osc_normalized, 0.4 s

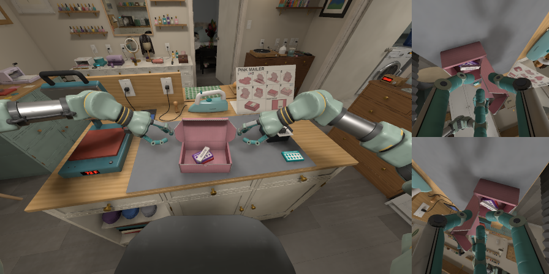R 520 -162 1027, 25 65 -72, -93 38 1, 28, tips 0 -26 146, 17 10 145, -17 10 145. L 524 151 1028, 25 -65 -72, 93 36 -1, 29, tips 0 25 147, 18 -11 146, -19 -11 146. Base. Head -1 43. Camera 108 -1 1403, 73 -1 -68, -2 -100 0

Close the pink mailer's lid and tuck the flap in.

[0.073, -0.010, -0.021, -0.003, -0.168, 0.425, 0.57, 0.000, 0.000, 0.007, 0.038, 0.021, 0.015, -0.037, 0.021, 0.017, 0.073, 0.006, -0.018, 0.003, -0.151, -0.414, 0.57, 0.000, -0.008, -0.004, 0.011, -0.008, 0.005, -0.011, -0.008, 0.005, 0.000, 0.000, 0.000, 0.000, 0.000]
